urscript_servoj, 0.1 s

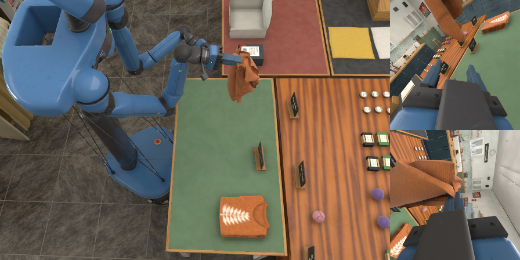R joints -34 36 127 -33 -88 -81, 604 -10 660, 98 0 -21, 21 0 98, 5. L joints 34 -5 114 75 -85 -115, 496 236 337, 68 -70 -22, -61 -37 -70, 63. Torso joints 819. Base. Camera 508 -812 1699, -6 43 -90, 100 3 -5
servoj([-0.5944, 0.6335, 2.2234, -0.5830, -1.5438, -1.4163]) # right
rq_move(243) # right
servoj([0.5885, -0.0868, 1.9863, 1.3025, -1.4765, -2.0129]) # left
rq_move(84) # left
set_torso([0.819])
set_base([0.000, 0.000, 0.0000])

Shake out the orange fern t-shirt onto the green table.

servoj([-0.6138, 0.6527, 2.1732, -0.6695, -1.5343, -1.3767]) # right
rq_move(249) # right
servoj([0.5400, -0.1129, 2.0241, 1.2596, -1.4222, -1.8472]) # left
rq_move(92) # left
set_base([0.000, 0.000, -0.0002])
